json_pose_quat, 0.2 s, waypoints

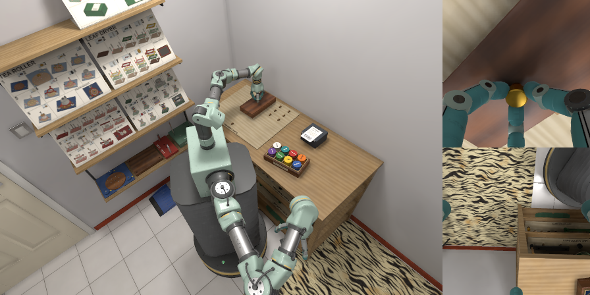R 299 -397 260, 0 0 -100, 0 100 0, 142, tips 0 -82 147, 71 41 147, -71 41 147. L 412 657 96, 0 0 -100, 95 30 0, 17, tips 0 18 146, 14 -9 146, -13 -8 146. Base. Camera 78 -742 1306, 0 65 -76, 98 -17 -14
{"right": {"position": [0.299, -0.397, 0.260], "rotation": [0.001, 0.000, -1.000, 0.000], "gripper": 0.142, "thumb": [0.000, -0.082, 0.147], "index": [0.071, 0.041, 0.147], "middle": [-0.071, 0.041, 0.147]}, "left": {"position": [0.412, 0.657, 0.096], "rotation": [0.000, -0.590, -0.808, 0.002], "gripper": 0.017, "thumb": [0.000, 0.018, 0.146], "index": [0.014, -0.009, 0.146], "middle": [-0.013, -0.008, 0.146]}, "base": [0.000, 0.000, 0.000]}

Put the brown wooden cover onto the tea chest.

{"right": {"position": [0.298, -0.398, 0.260], "rotation": [0.001, 0.000, -1.000, -0.001]}, "left": {"position": [0.421, 0.526, 0.157], "rotation": [0.000, -0.725, -0.689, 0.001], "gripper": 0.013, "thumb": [0.000, -0.007, 0.131], "index": [-0.016, 0.009, 0.122], "middle": [0.015, 0.008, 0.123]}}
